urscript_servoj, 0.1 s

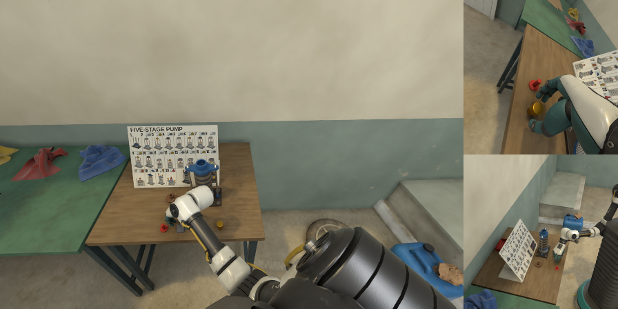R joints 11 -1 92 18 -71 -31, 494 -172 41, 0 0 -100, 87 50 0, 43, tips 15 17 125, 24 75 126, 6 75 125, -10 40 66, -21 40 59. Torso joints 444. Base. Head -42 41. Camera 55 -59 756, 57 -50 -65, -67 -75 0
servoj([0.1969, -0.0128, 1.5983, 0.3110, -1.2325, -0.5396])
rq_move(140)
set_thumb([0.015, 0.017, 0.125])
set_index([0.024, 0.075, 0.126])
set_middle([0.006, 0.075, 0.125])
set_ring([-0.010, 0.040, 0.066])
set_little([-0.021, 0.040, 0.059])
set_torso([0.444])
set_base([0.000, 0.000, 0.0000])
set_head([-0.7276, 0.7088])

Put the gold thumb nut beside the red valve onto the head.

servoj([0.1936, -0.0134, 1.5952, 0.3112, -1.2239, -0.5422])
rq_move(154)
set_thumb([0.015, 0.019, 0.125])
set_index([0.024, 0.073, 0.126])
set_middle([0.006, 0.073, 0.125])
set_ring([-0.010, 0.040, 0.065])
set_little([-0.022, 0.040, 0.059])
set_base([0.000, 0.000, 0.0001])
